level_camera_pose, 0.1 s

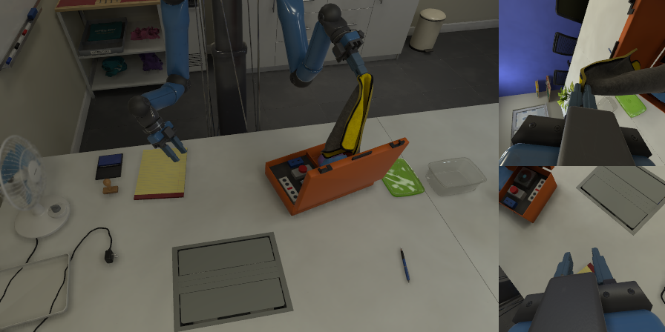R -266 924 904, 53 81 -26, -44 0 -90, 39. L 361 626 986, 42 49 -76, -24 87 43, 6. Base. Camera 1182, 0 74 67, 100 0 0
R433731476553581474456500410039 L590657497542549424476587543006 B500500500

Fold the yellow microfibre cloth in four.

R434730475558577474459500409039 L584657494539548421478588543007
